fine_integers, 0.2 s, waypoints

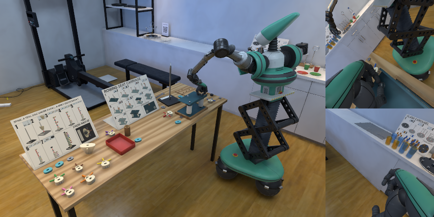R 547 -363 169, 27 22 -94, 64 -77 1, 34, tips 16 13 110, 15 80 110, 6 44 74, -10 40 66, -21 39 60. L 289 429 122, 1 0 -100, 7 100 0, 1, tips 18 -35 105, 18 -59 107, 6 -44 71, -10 -40 63, -21 -39 57. Base. Camera -1009 1512 940, 76 -43 -49, -49 -87 1
54650,-36271,16912,-28085,-10139,-5030,3394,1554,1295,10971,1524,8001,11028,610,4377,7445,-997,4003,6594,-2105,3935,5956,28876,42946,12211,1130,31293,-61,129,1798,-3485,10545,1834,-5877,10709,630,-4351,7128,-1005,-4033,6342,-2146,-3932,5712,0,0,0

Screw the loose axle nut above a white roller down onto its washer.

54650,-36268,16921,-28078,-10140,-5035,3401,1558,1303,10967,1515,7986,11023,629,4368,7480,-1002,4011,6521,-2147,3926,5893,28874,42963,12066,3531,31197,9,292,1799,-3284,10542,1834,-6028,10707,622,-4342,7149,-1013,-4046,6360,-2144,-3934,5862,1,2,2
